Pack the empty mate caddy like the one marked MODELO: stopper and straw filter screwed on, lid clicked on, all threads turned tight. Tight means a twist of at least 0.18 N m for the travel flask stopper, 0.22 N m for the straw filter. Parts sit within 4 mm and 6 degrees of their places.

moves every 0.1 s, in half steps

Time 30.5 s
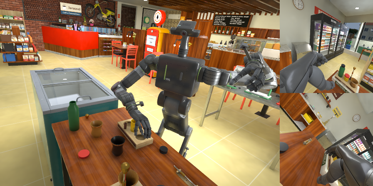C522 R516631437513586451565455439083t515498625i521596625m504596626r487596622l472595607e471612542 L612544414428563470485529595065t515493624i521414626m504413625r488413622l473409608e702554492

R441480592465510461500 L484594450498522475500t500487500i500511500m500512500r500512500l500512501
R439478586467514462500 L482594455498522475500t500489500i500511500m500512500r500512500l500513500
R432478583471528469500 L475596462498522475500t500490500i500511500m500511500r500511500l500512500
R424480577479542479500 L472596465498522475500t500497500i500506500m500505500r500505500l500505500
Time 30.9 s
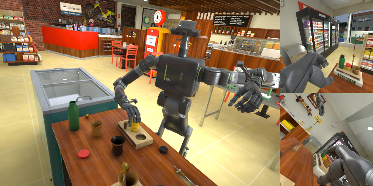C522 R504626455521568430542429444083t515498625i521596625m504596626r487596622l473594607e469614574 L608565405436575480507531595037t515480625i521428626m504427625r488427622l472425609e701552487

R423482560484548484500 L469596470498522475500t500498500i500504500m500504500r500503500l500503500e489498447
R424484539488550483500e482452569 L467596475498522475500m500501500e487502445
R423488510491550480500e447426523 L466596477497522476500i500501500m500501500e484502442
R418496486497548478500e448440489 L465596482497522476500t500497500i500502500m500501500e481504441
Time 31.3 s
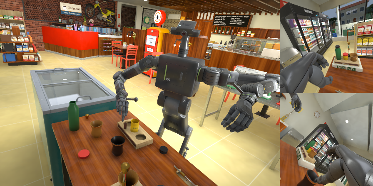C522 R490622461505561421515421440083t515498625i521596625m504596626r487596622l473594607e466605589 L602584401447584488526530592035t515479625i521430626m504429625r488429622l472427609e698552475

R417504470503546478500e464464467 L462596485497522476500t500498500i500499500m500501500e478510438
R421516462514544479500 L461598489497522476500t500498500i500499500
R424532453528538483500 L458600494497522476500
R431546447541532483500 L458598499497524476500
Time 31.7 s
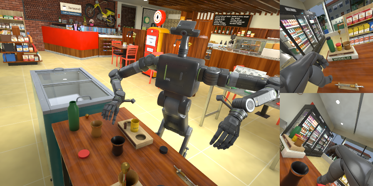C522 R470628452489571431480430431083t515498625i521596625m504596626r487596622l473594607e459598579 L594608399463593494549525583032t515477625i521429626m504430625r488429622l472427609e692555461

R431552442547528483500 L453598504498524475500
R433554441547526483500 L452596509498522475500
R433554441546526481500 L450596516498522473500
R433554441546526481500e493464387 L450594520498524473500
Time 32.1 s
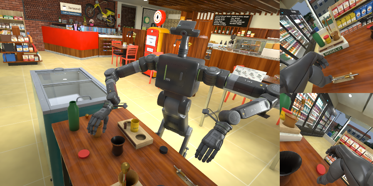C522 R455641441490592462457461418083t515498625i521596625m504596626r487596622l473594607e454591558 L584630402480598498567515573032t515477625i521429626m504430625r488429622l472427609e682561447

R431552442547526483500 L450592522500524475500
R431552442547528483500 L450592522500522475500
R442550449539524485500 L458584520500518479500e435538454
R453550458532520488500 L468576517499516484500
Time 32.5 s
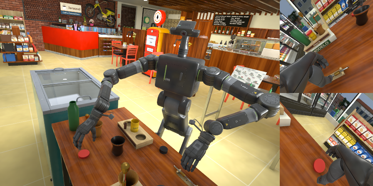C522 R443651431497600491441491420083t515498625i521596625m504596626r487596622l473594607e458586532 L576648405496600500578503563032t515477625i521429626m504430625r488429622l472427609e669571435

R472544477520512491500 L480556510499510490500
R490536495 L492538509
R497522503500502500500 L500520506
hold
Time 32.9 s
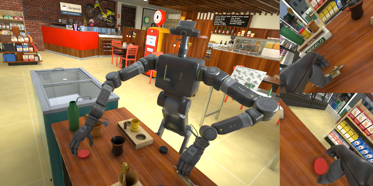C522 R439659428500600500437500423083t515498625i521596625m504596626r487596622l473594607e463588523 L574658407500600500581500559032t515477625i521429626m504430625r488429622l472427609e664575433

R501502504 L499498503
hold
hold
hold
hold
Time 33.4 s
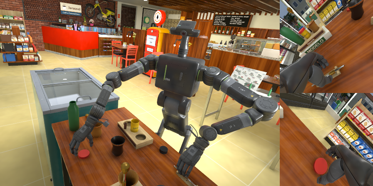C522 R439660428500600500437500423083t515498625i521596625m504596626r487596622l473594607e464588523 L573658406500600500581500559032t515477625i521429626m504430625r488429622l472427609e663575433

R503496503 L499494504
hold
hold
hold
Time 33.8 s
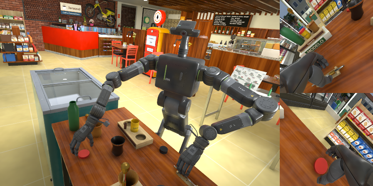C522 R440659428500600500437500423083t515498625i521596625m504596626r487596622l473594607e463588523 L573657407500600500581500559032t515477625i521429626m504430625r488429622l472427609e664575433

R499512503
R499524503
R501528502
R501524502
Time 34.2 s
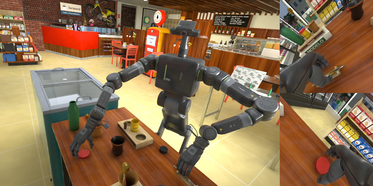C522 R440664428500600500437500423083t515498625i521596625m504596626r487596622l473594607e465590522 L573657407500600500581500559032t515477625i521429626m504430625r488429622l472427609e664575433

R499520503 L501496502
R501514502
R499506503
hold
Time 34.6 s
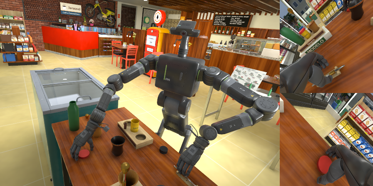C522 R440667428500600500437500423083t515498625i521596625m504596626r487596622l473594607e467592521 L573657407500600500581500559032t515477625i521429626m504430625r488429622l472427609e664575433

hold
hold
Rt500504500i500494500m500495500r500495500l500494502
Rt500510500i500489500m500489500r500489500l500488502
R501498502t500510500i500488500m500488500r500488500l500487501
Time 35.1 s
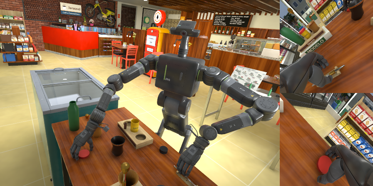C522 R440667428500600500437500423073t515503625i521589625m504591626r487591622l473587610e467592521 L573657407500600500581500559032t515477625i521429626m504430625r488429622l472427609e664575433

Rt500510500i500488500m500488500r500488500l500491499
Rt500510500i500488500m500488500r500488500l500491499
Rt500504500i500492500m500488500r500488500l500496500
Rt500505500i500498500m500499500r500497500l500501500
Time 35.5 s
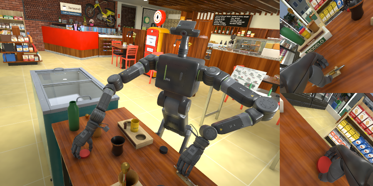C522 R440667428500600500437500423056t515508625i521579626m504579626r487575622l473574609e467592521 L573657407500600500581500559032t515477625i521429626m504430625r488429622l472427609e664575433

Rt501521498i499493499m500498499
Rt502536493i499487497m500495497
Rt502537492i499482496m500491497
Rt503536491i499477495m501485497r500499500l500499500
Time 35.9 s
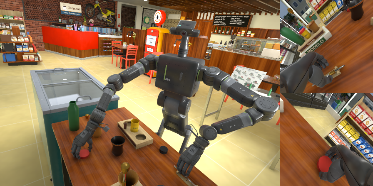C522 R440667428500600500437500423054t515513624i521581625m503582625r487576622l473577609e467592521 L573657407500600500581500559032t515477625i521429626m504430625r488429622l472427609e664575433

Ri499475496m501484497r500496500l500496500
hold
hold
Rt502536491i499477495r501495499
hold
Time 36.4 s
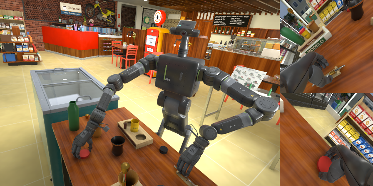C522 R440667428500600500437500423053t516512625i521580626m504580626r487572622l473574609e467592521 L573657407500600500581500559032t515477625i521429626m504430625r488429622l472427609e664575433

R499492503
R499480503
R504462505500498500500
R510446512500492500500e470470524
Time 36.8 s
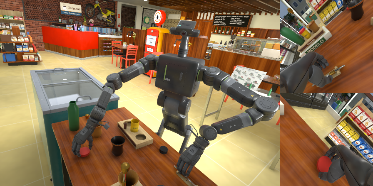C522 R440662429500600500438500422053t516511625i521579626m504580626r488571622l473574609e465590522 L573657407500600500581500559032t515477625i521429626m504430625r488429622l472427609e664575433

R522434522499482496500
R537428537500470494500
R547426544501462491500
R552424546501458491500t501537491m501487497r500498499
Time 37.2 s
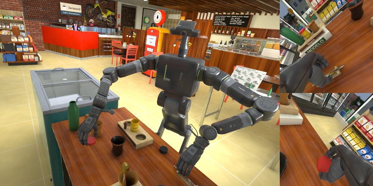C522 R449647436504600501457502410053t516511625i521579626m504580626r488571622l473574609e456583534 L573657407500600500581500559032t515477625i521429626m504430625r488429622l472427609e664575433

R558428551501456491500
R562436556500454494500e473466559
R569448560498452494500e478470555
R575462564499450496500
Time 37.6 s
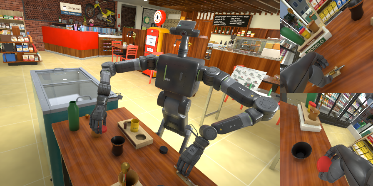C522 R462635448507600502490503401053t516511625i521579626m504580626r487572621l473574609e450576547 L573657407500600500581500559032t515477625i521429626m504430625r488429622l472427609e664575433

R576478568497450497500
R579490569496450499500
R581496569494450500500
R581498571496450501500
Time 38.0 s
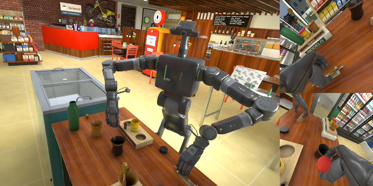C522 R479633462505600501526499403053t516511625i521579626m504580626r487572621l473574609e448575558 L573657407500600500581500559032t515477625i521429626m504430625r488429622l472427609e664575433

R579498569496452501500t500537491
R581500569497450503500e498494528
R580498567499450503500e498492520
R578498568499450503500e500496513
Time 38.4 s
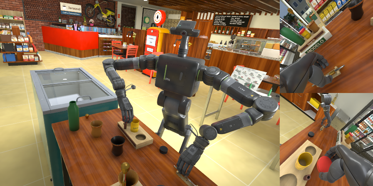C522 R496633476502600500559498419053t514511625i521579625m504580626r487572621l473574609e448574564 L573657407500600500581500559032t515477625i521429626m504430625r488429622l472427609e664575433

R570504562499456503500
R559510553499462503500
R541516535501474502500
R521524519500486500500
